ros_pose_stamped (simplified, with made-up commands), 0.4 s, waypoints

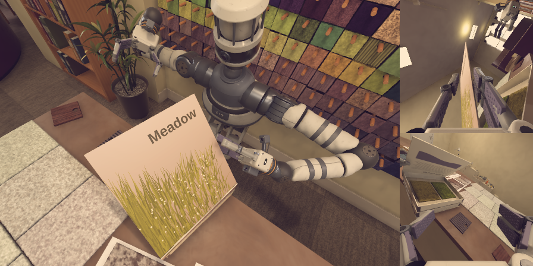R 311 -238 235, 86 43 -29, 52 -74 44, 120. L 355 143 187, 40 -78 47, -27 -60 -76, 31. Camera 637 226 609, -52 -30 -80, -58 81 7
right_pose: {position: {x: 0.3106, y: -0.2382, z: 0.2354}, orientation: {x: 0.716, y: 0.362, z: 0.596, w: 0.003}}
right_gripper: {position: 0.1200}
left_pose: {position: {x: 0.3548, y: 0.1432, z: 0.1868}, orientation: {x: 0.250, y: -0.449, z: 0.858, w: 0.028}}
left_gripper: {position: 0.0307}

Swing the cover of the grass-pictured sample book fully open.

right_pose: {position: {x: 0.3106, y: -0.2380, z: 0.2354}, orientation: {x: 0.717, y: 0.362, z: 0.596, w: 0.003}}
left_pose: {position: {x: 0.3696, y: 0.1935, z: 0.2173}, orientation: {x: 0.336, y: -0.291, z: 0.882, w: 0.155}}
left_gripper: {position: 0.0304}
